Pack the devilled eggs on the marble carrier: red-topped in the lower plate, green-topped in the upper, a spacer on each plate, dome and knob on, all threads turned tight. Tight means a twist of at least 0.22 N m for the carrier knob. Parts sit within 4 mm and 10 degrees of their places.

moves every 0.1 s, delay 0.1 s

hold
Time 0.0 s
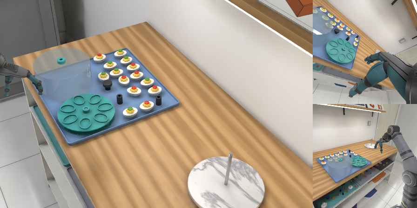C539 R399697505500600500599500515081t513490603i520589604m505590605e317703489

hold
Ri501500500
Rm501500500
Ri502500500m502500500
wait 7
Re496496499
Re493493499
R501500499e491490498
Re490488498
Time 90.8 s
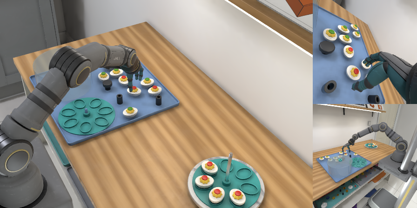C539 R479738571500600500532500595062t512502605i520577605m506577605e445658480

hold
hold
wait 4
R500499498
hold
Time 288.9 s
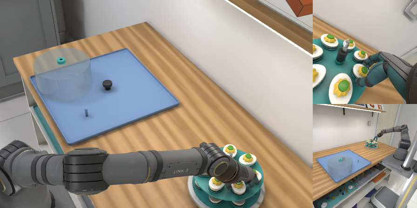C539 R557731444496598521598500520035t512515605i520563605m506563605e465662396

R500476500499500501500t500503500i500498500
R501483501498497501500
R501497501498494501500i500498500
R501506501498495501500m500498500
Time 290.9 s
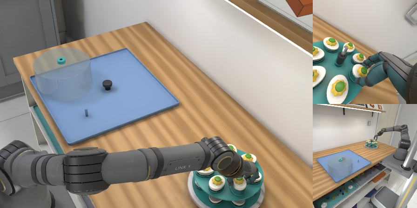C539 R557726444493598518597502525031t512516605i520559606m506560606e466662396

R502509501501497500500
R501510501
R501509500
R500508500
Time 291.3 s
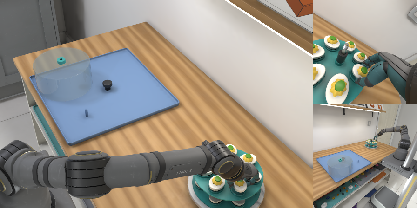C539 R558729444493598518596502528031t512516604i520559606m506560606e467664396

hold
hold
hold
hold
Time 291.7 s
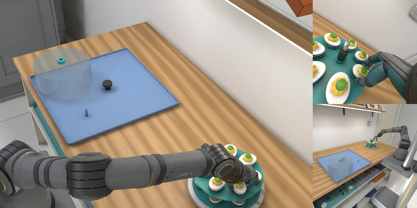C539 R558731444493598518596502528031t512516604i520559606m506560606e467665396

hold
hold
R502500501500498501500
R503500501500496501500
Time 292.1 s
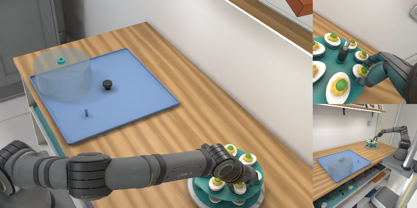C539 R558731444493598518596502528031t512516604i520559606m506560606e467665396

R503500501500496500500
hold
R500500500500500500500
R499500500500501500500
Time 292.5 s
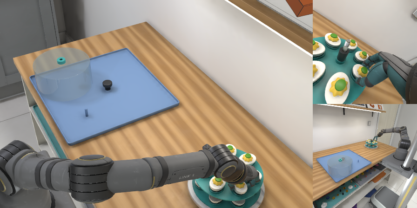C539 R558731444492598518595502532031t512516604i520559606m506560606e468667395

hold
hold
hold
hold
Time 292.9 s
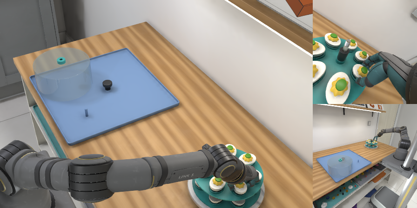C539 R558731444492598518595502531031t512516604i520559606m506560606e468666395

hold
Rt500502500i500500499
Rt500499500i500504500m500503500
Rt500495500i500508500m500508500
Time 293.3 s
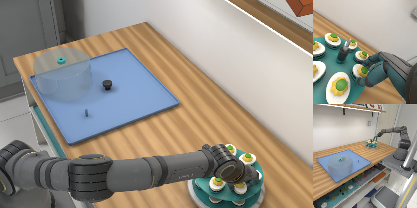C539 R558731444492598518595502531031t512516604i520560605m506560606e468666395

Rt500494500i500509500m500509499
Rt500495500m499507499
R500499500m499503500
R500495500m500501500
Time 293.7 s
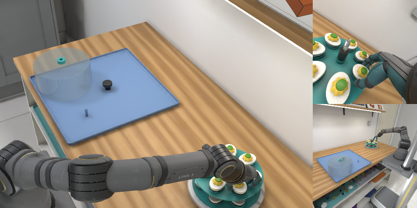C539 R558731444492598518595502531047t512510604i520569605m505569605e468666395

R500490500
R500481500
R500473500499501500500e496491501
R500462501496504498500e493481506
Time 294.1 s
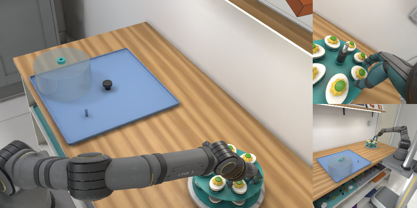C539 R558727444492598518595502531048t512509604i520570605m506570605e467665396

R499455501493507497500
R499452502490509496500
R498454503489510497500
R499461502489510497500
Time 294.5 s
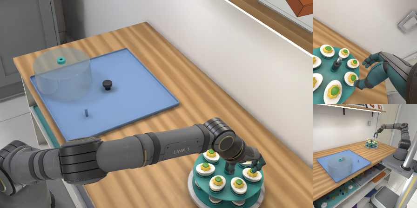C539 R558712444496599510597501523048t512509604i520570605m506570605e464657399

R499469502490509497500
R500481501493506498500
hold
R500497500
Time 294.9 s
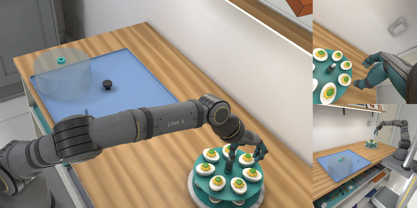C539 R558703445500600500599500514048t512509604i520570605m506570605e461649406

hold
hold
hold
R493500507t500502500i500499500m500499500
R484500516t500504500
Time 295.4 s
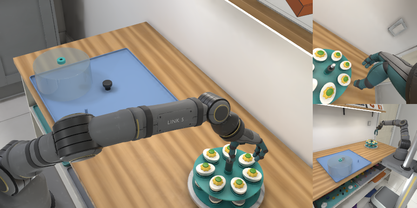C539 R558702445500600500599500514048t512509604i520570605m506570605e461649407

R473500527500497500500t500502500i500498500m500498500e486484503
R464500535500495500500t500503500e482481504
R457499541500492500500i500498500e479480506
R453499545500491500500t500501500i500499500e477480509
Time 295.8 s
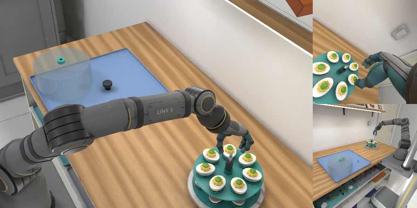C539 R548703454500600500599500517043t512512604i520568605m506568605e457644408

R451500547500490501500t500499500i500499500m500499500
R450500548500490501500t500499500
R450500548500489501500
R450500548500489501500
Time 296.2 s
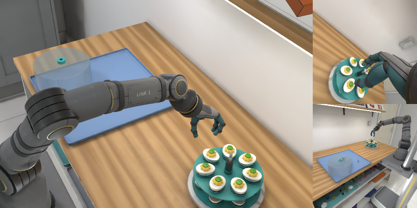C539 R532702470501600499596500528042t512512604i520567605m506567605e449637411

R451500548500489501500e484489513
R451500548501489501500e486491512
R451500548501488500500e488492512
R451500548500488500500
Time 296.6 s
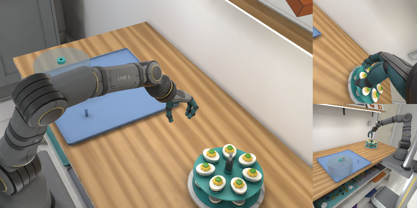C539 R515702486500600500591500540042t512512604i520567605m506567605e442633417

R450500548500488500500
R451500547500488501500
R450500547500487501500
R451501547500487501500e502501515
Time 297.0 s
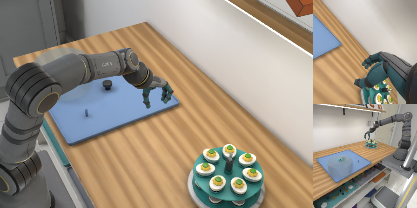C539 R498702502500600499585500553042t512512604i520567605m506567605e439630422

R451501548500487500500e505502517
R451501548501488500500e508504519
R451501548501487501500
R451501547501487501500
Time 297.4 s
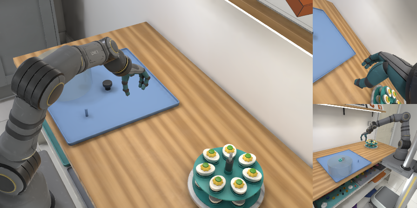C539 R481703519501600499576500565042t512512604i520567605m506567605e440631428

R451501547500487500500
R451502548500487500500
R450503548500486500500e513515533
R451503548501486501500e512517535
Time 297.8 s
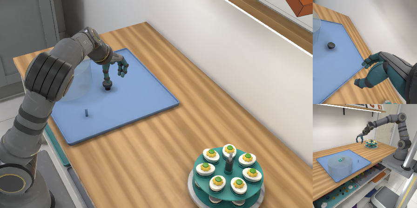C539 R464703535500600499565501576042t512512604i520567605m506567605e443633437

R451503547501486500500e509519538
R451503547501486500500
R450504547501486500500
R451504547501485500500
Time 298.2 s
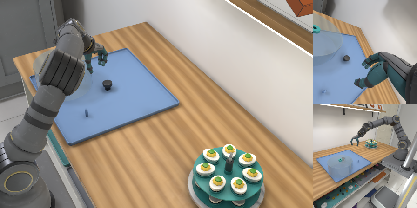C539 R447704552500600499551500586042t512512604i520567605m506567605e447640450

R451505547501485500500
R451506547500484500500
R451507547501484500500e484535545
R452509546501483501500
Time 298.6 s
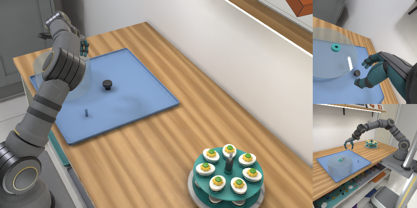C539 R430706568500600499535501594042t512512604i520567605m506567605e444649465

R455512544501483501500
R459514540501483500500
R468517531501486500500
R478518522501489500500
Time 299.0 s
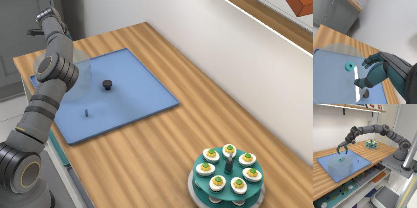C539 R414711583500600499516501599042t512512604i520567605m506567605e435662480

R489513512
hold
R499501501501499500500
hold
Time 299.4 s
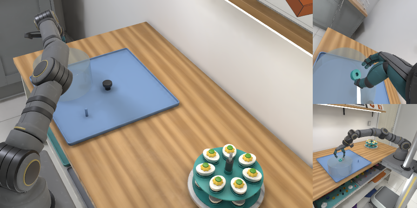C539 R410715587500600499509501600042t512512604i520567605m506567605e430669485

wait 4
R502499499
R502498498
hold
hold
hold
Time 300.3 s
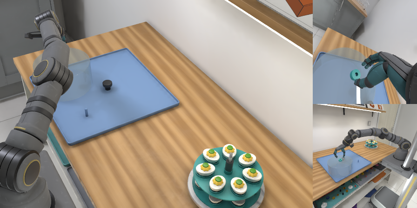C539 R410715587500600500509500600042t512512604i520567605m506567605e430668484

R500505500
R500510500500499500500
R500514500
R501515499
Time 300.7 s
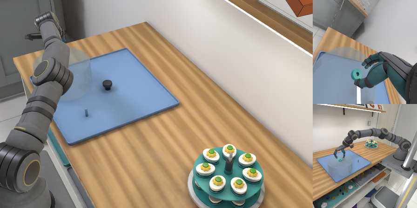C539 R410717587500600500508500600042t512512604i520567605m506567605e430669485

R501514499
R501512499
hold
R500504499
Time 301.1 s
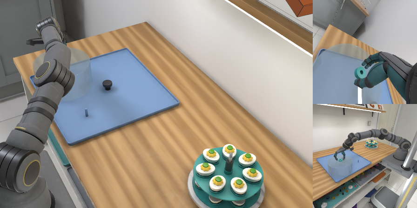C539 R410722587500600500508500600042t512512604i520567605m506567605e431670485

R501501499
hold
hold
Rt500503500i500497500m500497500
Rt500505500i500495500m500495500
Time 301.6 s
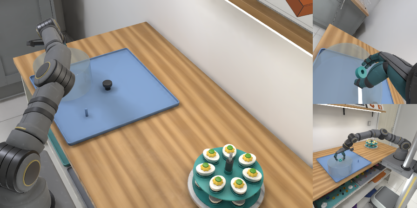C539 R410722587500600500508500600042t512512604i520567605m506567605e431671485

Ri500495500m500495500
Rt500504500i500495500m500495500
Rt500504500i500495500m500495500
Rt500504500i500495500m500495500
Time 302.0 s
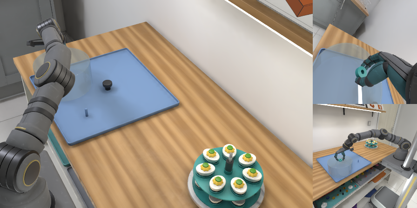C539 R410722587500600500508500600031t513517605i520560605m505561605e431671485

Rt500504500i500495500m500495500
Rt500502500i500500499m500501500
Rt501509498i499496499m500496499
Rt502518495i499491498m499492497
R500498499t502524492i499487497m499488495
R500493499
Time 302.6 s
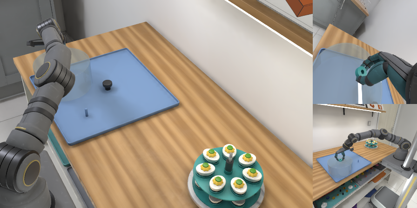C539 R410723587500600500508500600024t513521604i520557605m505557605e431671485

R501486499t503524492i498487496m500488496
R505475496501501501500
R510466491501503501500
R522461481501507500500e519474483
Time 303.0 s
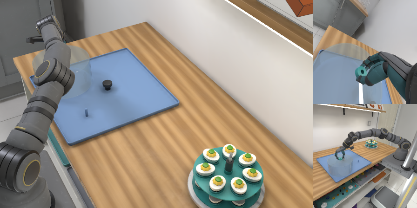C539 R410718587500600500509500600023t513521604i520557605m505556605e431669484

R533461470500510500500
R543465462500511500500
R547469457500511500500
R549474455499511500500
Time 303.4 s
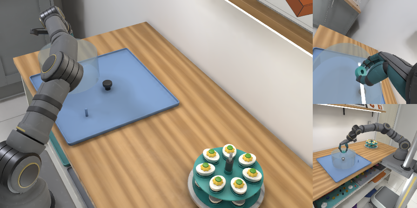C539 R421706577500600501519499598023t513521604i520557605m505556605e439659476

R550477454499511500500e522470455
R551479454499511500500e519474454
R552480454499510500500
R552481454499510500500
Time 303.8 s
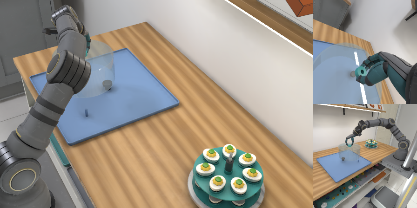C539 R438698562500600501531499595023t513521604i520557605m505556605e448647461

R552482453499510500500
R552483453500510500500e504483455
R552484453500510500500e503486456
R553485453500510500500e502489458
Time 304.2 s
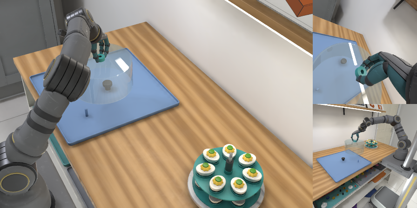C539 R455693547500600501542499591023t513521604i520557605m505556605e450640445

R553485453499510500500e500492461
R553486453499510500500e499494463
R553486453499510501500e500497465
R552487453500510500500e500499466
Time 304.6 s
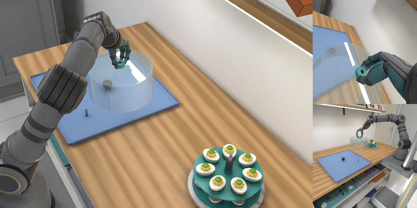C539 R473689531500600500552500585023t513521604i520557605m505556605e451637431

R552487453500510500500
R552488453500510500500
R552489453500510500500
R553490453500510500500
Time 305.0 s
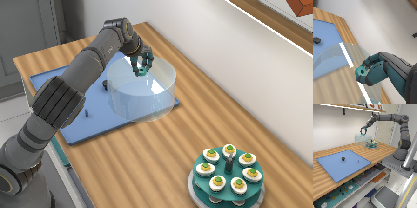C539 R491685516500600501562500578023t513521604i520557605m505556605e451637420

R552490453500510500500e505508478
R553491453500510500500e507509481
R552492453499510500500e508509484
R552492453499510500500e508509487
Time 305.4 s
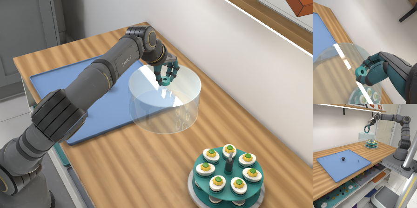C539 R508682500500600501571500571023t513521604i520557605m505556605e452639412

R552493453499511500500
R552494454500511500500
R552495453500511500500
R552497453500511499500
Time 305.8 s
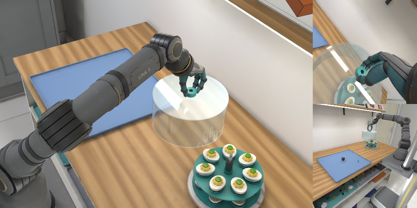C539 R526680484499600500579500561023t513521604i520557605m505556605e455642408

R552498454500511499500e515515498
R550501456500512499500e517517500
R546504459500511500500
R536509467500510500500
